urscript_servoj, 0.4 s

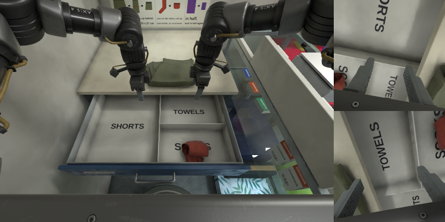R joints 108 14 -118 89 -64 17 75, 573 -132 237, 2 4 -100, -100 1 -2, 90. L joints 107 11 -117 91 -66 16 -101, 553 112 229, 0 0 -100, 100 -1 0, 50. Torso joints 671. Base. Head 0 54. Camera 123 0 696, 58 0 -81, 0 -100 0
servoj([1.8810, 0.2499, -2.0589, 1.5467, -1.1187, 0.3008, 1.3103]) # right
rq_move(46) # right
servoj([1.8738, 0.1894, -2.0503, 1.5817, -1.1484, 0.2877, -1.7687]) # left
rq_move(140) # left
set_torso([0.671])
set_base([0.000, 0.000, 0.0000])
set_head([0.0007, 0.9511])

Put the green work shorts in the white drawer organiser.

servoj([1.8627, 0.2206, -2.0878, 1.3295, -1.0484, 0.3734, 1.1948]) # right
rq_move(111) # right
servoj([1.8647, 0.0707, -2.0994, 1.2936, -1.1392, 0.3630, -1.9032]) # left
rq_move(112) # left
set_torso([0.673])
set_base([0.000, 0.000, -0.0003])
set_head([0.0018, 0.9505])
